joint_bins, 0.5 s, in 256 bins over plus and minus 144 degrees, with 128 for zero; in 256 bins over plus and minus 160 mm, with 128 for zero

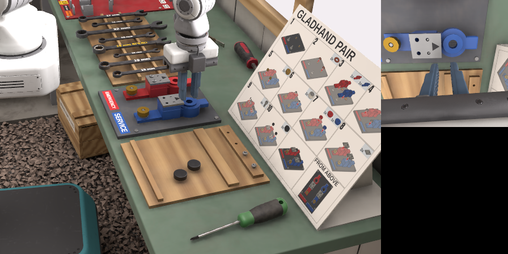R joints 42 30 104 0 46 36, 455 -348 85, 0 0 -100, 98 21 0, 18. Torso joints 500. Base. Camera 193 -1447 775, 20 80 -57, 98 -20 5

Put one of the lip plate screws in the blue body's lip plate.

130 137 112 128 136 90 42 128 128 128 128
